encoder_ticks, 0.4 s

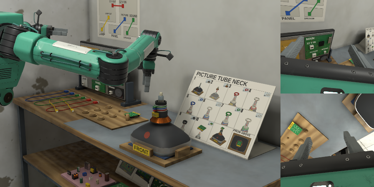R joints 69 61 -62 97 -92 95 68, 593 -380 217, 1 15 -99, -56 -82 -13, 78. L joints 21 17 15 136 -126 77 -11, 556 259 398, 85 -52 -10, -52 -85 -2, 110. Torso joints 654. Base. Camera -538 -1754 637, 61 76 -25, 78 -62 0
2828,2739,1343,3150,996,3129,2817,78,2285,2239,2224,3594,616,2919,1924,110,654,0,0,2048

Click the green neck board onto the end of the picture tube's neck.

2819,2650,1334,3113,988,3091,2376,78,2285,2239,2224,3594,616,2918,1924,110,654,0,0,2048
